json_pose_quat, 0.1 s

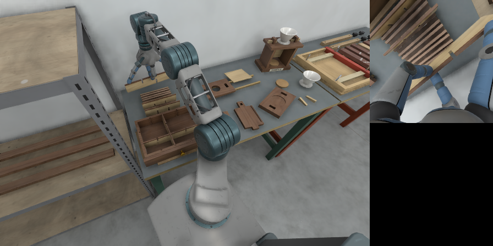R 705 -79 990, 1 0 -100, 100 -2 1, 0, tips 0 -9 156, 119 0 142, 0 8 157, -120 0 141. Base. Head -30 54. Camera 4 127 1547, 51 -29 -81, -50 -86 0
{"arm": {"position": [0.705, -0.079, 0.990], "rotation": [0.001, 0.715, 0.699, 0.004], "gripper": 0.000, "thumb": [0.000, -0.009, 0.156], "index": [0.119, 0.000, 0.142], "middle": [0.000, 0.008, 0.157], "ring": [-0.120, 0.000, 0.141]}, "base": [0.000, 0.000, 0.000], "head": [-0.526, 0.944]}

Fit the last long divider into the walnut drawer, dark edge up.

{"arm": {"position": [0.680, -0.076, 0.991], "rotation": [0.001, 0.610, 0.793, 0.002], "thumb": [0.000, 0.019, 0.135], "index": [0.112, 0.000, 0.147], "middle": [0.000, -0.033, 0.119], "ring": [-0.113, 0.000, 0.146]}}
